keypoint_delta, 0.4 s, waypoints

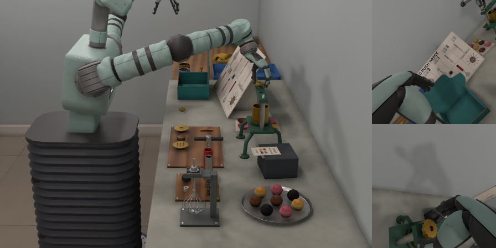R 269 604 1825, 0 100 0, 61 0 -79, 41, tips 13 12 104, 18 66 105, 4 66 105. L -93 437 2321, 0 100 0, -100 0 1, 81, tips 13 10 103, 18 -89 104, 3 -90 105. Base. Camera 827, 0 39 92, 100 1 0

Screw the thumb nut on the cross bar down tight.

R498498498478500480523501523t500500500i500500500m500500500 L500500500 B500500500
